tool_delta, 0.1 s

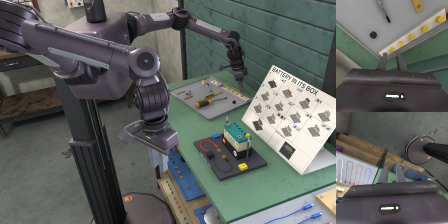R -66 520 578, 0 100 0, -75 -1 66, 21. L 345 750 1409, 20 98 -4, 19 0 98, 27. Base. Camera 814, -4 52 85, 100 8 0

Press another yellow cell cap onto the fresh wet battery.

R500500500500500500500 L500499500 B500500500
